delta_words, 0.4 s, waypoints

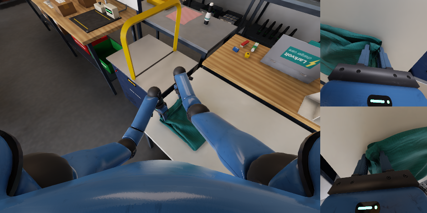R 170 756 508, 23 95 -22, 67 -32 -67, 36. L 25 757 355, 25 95 -21, -68 33 66, 27. Base. Head 0 60. Camera 776, 0 86 50, 100 0 0

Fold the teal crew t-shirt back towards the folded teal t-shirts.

R right 3 down 3 near 2 tipnear 3 tipright 3 close 6 L right 2 down 2 near 1 tipnear 3 tipright 3 close 6 B500500500
